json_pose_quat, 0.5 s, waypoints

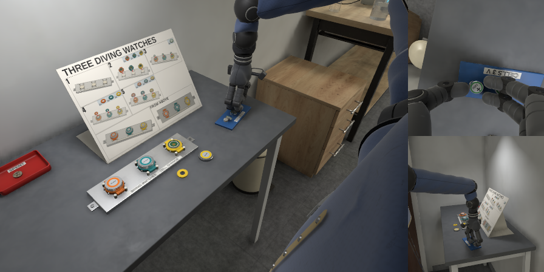R 617 -463 901, 0 0 -100, -28 96 0, 22, tips 0 -23 159, 15 21 160, -15 22 160. Base. Camera 109 281 1511, 51 -56 -65, -74 -68 0
{"arm": {"position": [0.617, -0.463, 0.901], "rotation": [0.000, 0.141, -0.990, 0.000], "gripper": 0.022, "thumb": [0.000, -0.023, 0.159], "index": [0.015, 0.021, 0.160], "middle": [-0.015, 0.022, 0.160]}, "base": [0.000, 0.000, 0.000]}

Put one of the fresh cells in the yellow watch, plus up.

{"arm": {"gripper": 0.008, "thumb": [0.000, -0.015, 0.159], "index": [0.015, 0.014, 0.160], "middle": [-0.015, 0.014, 0.160]}}
